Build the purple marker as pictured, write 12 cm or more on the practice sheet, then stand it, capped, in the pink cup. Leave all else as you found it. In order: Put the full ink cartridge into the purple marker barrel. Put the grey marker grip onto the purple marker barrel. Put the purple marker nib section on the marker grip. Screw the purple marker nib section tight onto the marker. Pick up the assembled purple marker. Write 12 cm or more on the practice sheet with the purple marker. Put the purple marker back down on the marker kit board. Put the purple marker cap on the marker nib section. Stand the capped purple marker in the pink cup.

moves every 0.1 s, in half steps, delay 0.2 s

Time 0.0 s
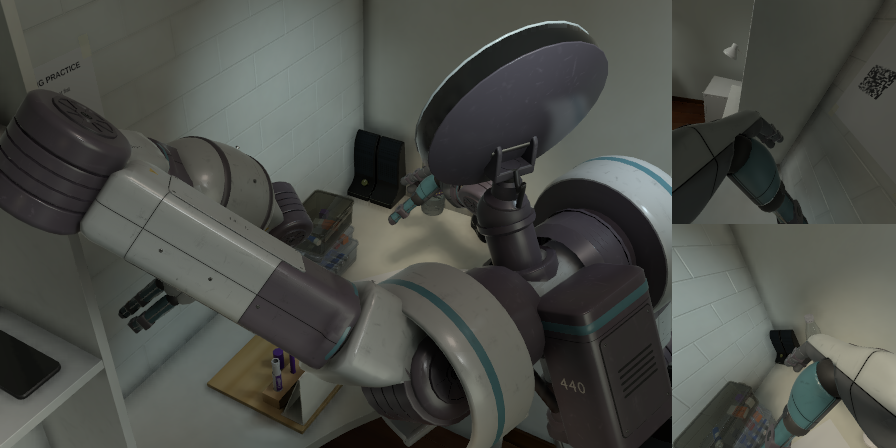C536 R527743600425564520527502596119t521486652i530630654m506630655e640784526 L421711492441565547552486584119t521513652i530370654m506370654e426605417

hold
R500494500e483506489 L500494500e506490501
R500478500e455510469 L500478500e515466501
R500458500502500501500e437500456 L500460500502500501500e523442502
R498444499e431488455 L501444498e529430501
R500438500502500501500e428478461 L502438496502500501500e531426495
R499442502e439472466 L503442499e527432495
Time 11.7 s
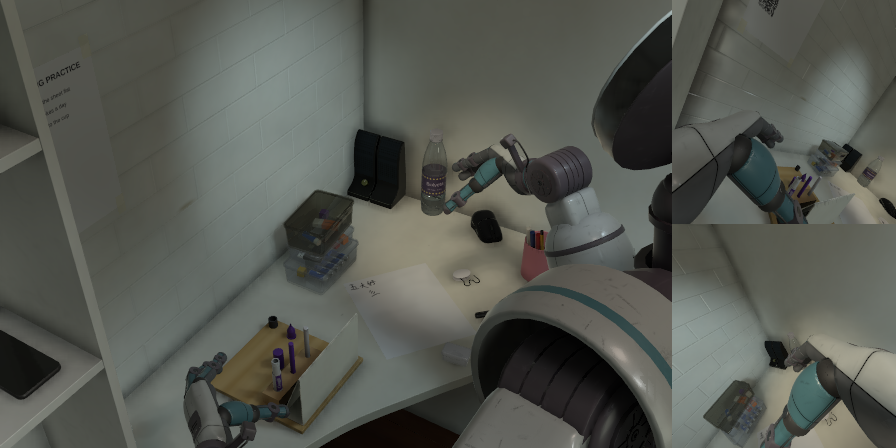C536 R551717572425563519526502596119t521486652i530630654m506630655e630767470 L456751474549542577578518440119t521514652i530370654m506370654e476711308

Ri499500500m500495500
Ri496500500m500471496
Ri494500499m501438475
Ri493500499m502437452
Rm502459448
Rm502484468
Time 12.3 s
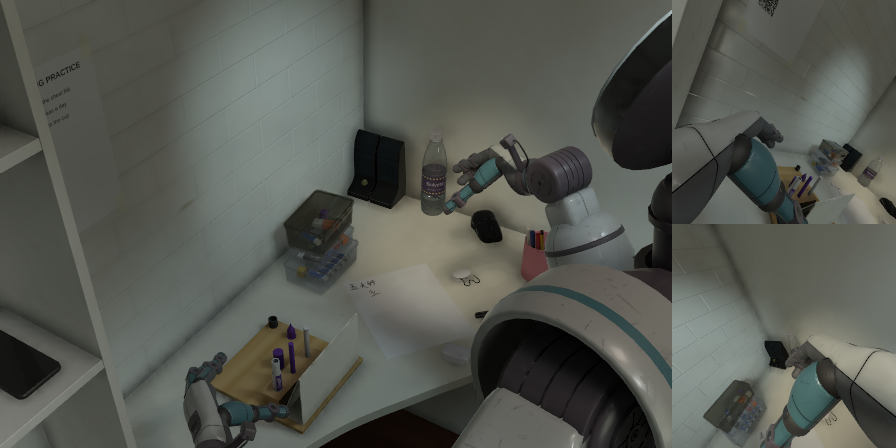C536 R551717572425563519526502596106t521486652i526629653m506597649e630767470 L456751474549542576578518440119t521514652i530370654m506370654e475711308

Rm501496489
Rm501498493
hold
hold
hold
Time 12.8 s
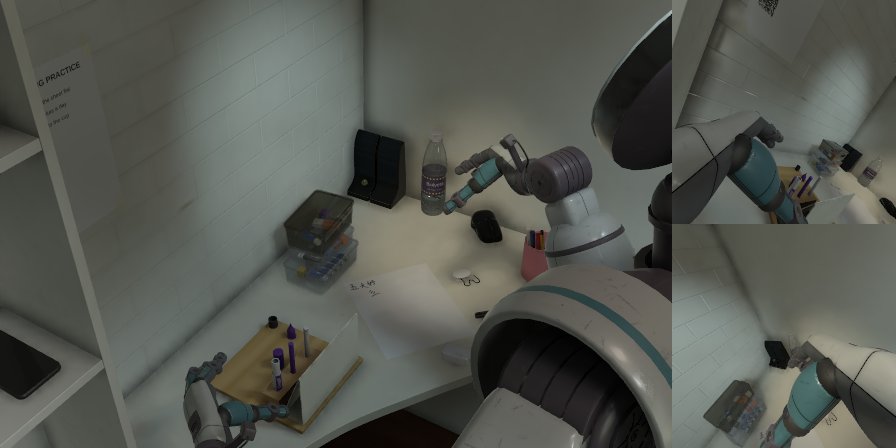C536 R551717572425563519526502596085t521486652i522630653m509555595e630767470 L456751474549542576578518440119t521514652i530370654m506370654e475711308

hold
hold
Li501500500
Li502500500m501500500
Li503500500m502500500
Lm503500500
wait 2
Li501500500
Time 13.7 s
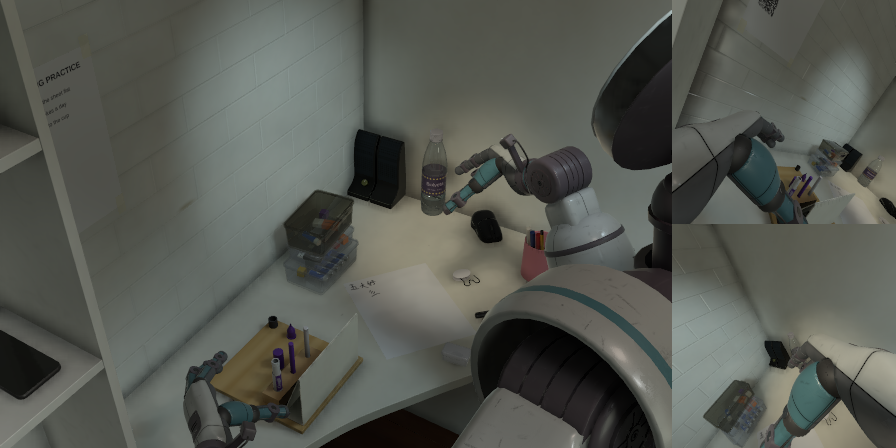C536 R551717572425563519526502596085t521486652i522630653m509554593e630767470 L456751474549542576578518440119t521514652i534371654m509370654e475711308

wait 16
R478506496504486495500t500503501i500490502e547494536 L496502505501502498500t500498501i500505501m500503500
R453510491510472489500t500506501i500487502e572488557 L493504510500502496500t500494501i500509501m500506500
R444516491511466486500t500509501i500485501e557484557 L492504512499502493500t500491501i500511500m500509500
R443510490512466488500t500510500i500488500e531484546 L489500513499500493500t500489501i500511500m500510500
R442514487511466487500t500510500i500489500 L488506510499500493500t500489501i500510500m500511500
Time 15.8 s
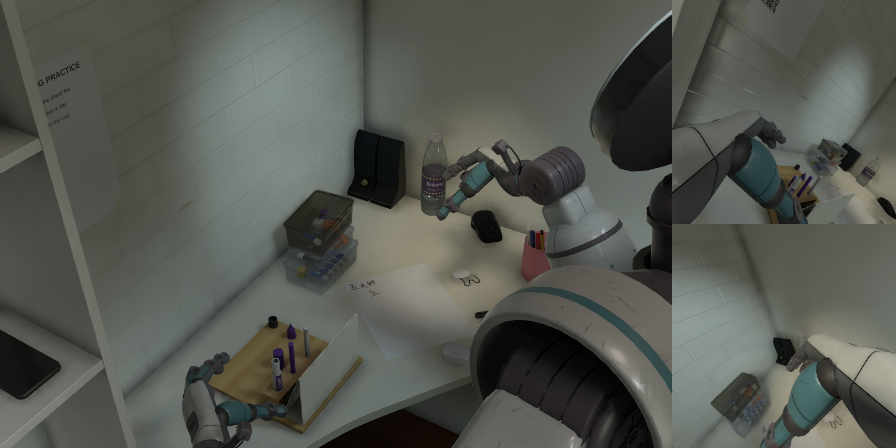C536 R545718570427567513514496599075t522491653i522619654m509554593e637766476 L456751475551541576578516439114t521511652i534378655m509374654e475712310

R442512487511466487500t500510500i500490500 L491506509i500510500m500511500
R442510487512466488500t500511500i500490500 L491502509500502496500i500511500m500511500
R444512488512466488500t500511500i500489500 L491504509499502493500t500499498i500511500m500511500
R443512490512464488500t500511500i500489500 L490504511499500493500t500496499i500511500m500511500
R441512489511464487500t500511500i501489500 L492504512500500496500t500492499i500511500m500511500
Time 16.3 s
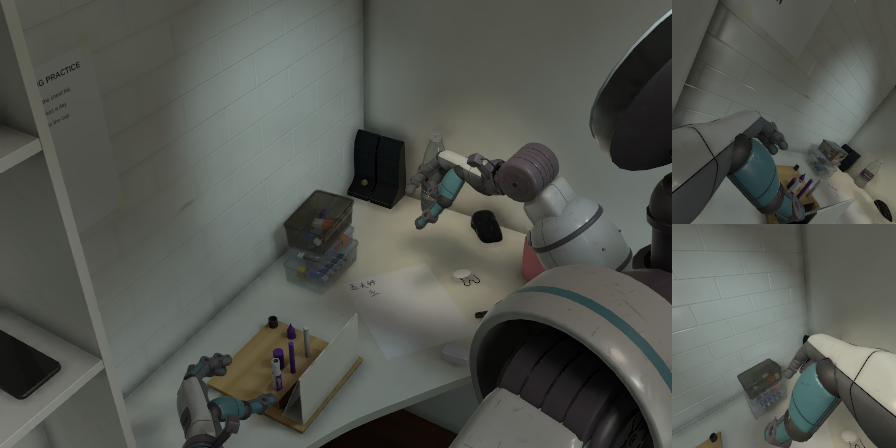C536 R529722566434575498480485597048t522509653i522599654m509554593e643761491 L453752478554538575578511438082t522498654i534397655m509393654e473714313

R441512489511466487500t500511500i501489500 L492506512500500496500t500490500i500511500m500511500
R442512487512466488500t500511500i501489500 L490504511499502493500t500489500i500511500m500511500e489498514
R442512487512466488500t500510500i500495500 L490502511499502493500t500489500i500505500m500511500
R440512486510466489500t500510500i500496500 L490504511498500495500t500489500i500505500m500506500
R440512486511466487500t500510500i500497500 L491508509498500495500t500489500i500504500m500505500
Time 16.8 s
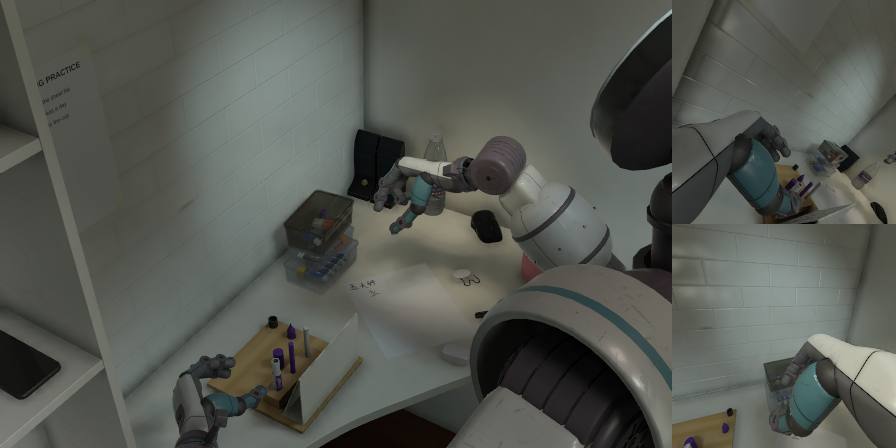C536 R514726562446584488450479584023t521525653i523583655m509554593e641754505 L451753481557535574578507437051t522484653i534413655m509410655e471714317

R440510486512466488500t500501500i500496500 L490504511500500496500t500489500m500504500
R440510486512466488500t501512497i502484496m500500497 L490504511501502494500t499500500i500501500m500501500
R442512487511466487500t500501500i500499500m499500500 L491504509499502493500t500492499i499505499m500506499
R440512486511466487500i500501500 L491502509t500499500i500501500m500501500
R440512486511466487500t500509498i501494498m500500499 L490502511500500496500t500495500i500499500
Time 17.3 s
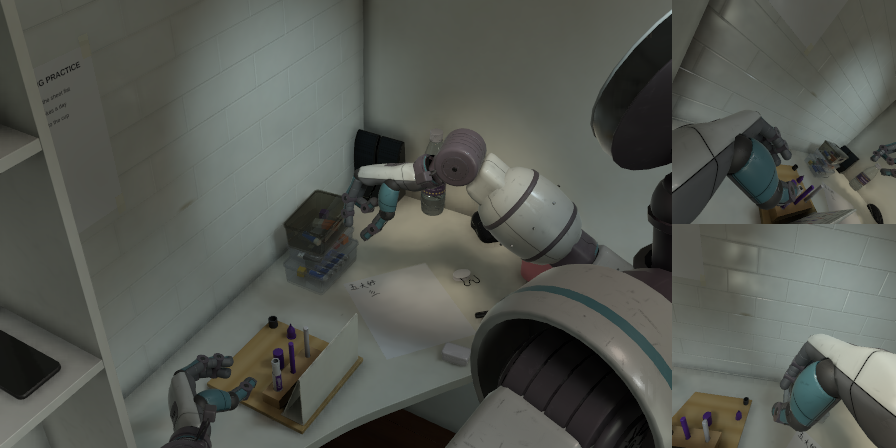C536 R499730559461591483425480563006t522537652i524572653m509554591e633746518 L449754483560532574577502437036t521473653i533417655m509416654e470716321

R440514486511466487500t499499501i499504501m500500501 Lt500493499i500502500m500502499
R439514488512466488500t500503500i500501501m501500500 L499502502t501482496i499508498m500508497
R438516490512466488500t500496501i499508502m500500501 Lt499500500i500499500m500499500
R438520490511466487500 Lt500505501
R437522492511466487500
